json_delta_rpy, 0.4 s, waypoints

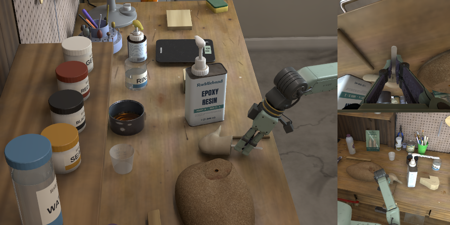R 653 -217 931, 44 -5 -90, 26 96 8, 8. Base. Camera 952 1031 1980, -5 -80 -59, -100 7 0

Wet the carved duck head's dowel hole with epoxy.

{"arm": {"position": {"x": 6.7, "y": -1.6, "z": 3.1}, "grip": 0.00}, "base": {"forward": 0.1, "left": 0.0, "turn_left": 0.0}}
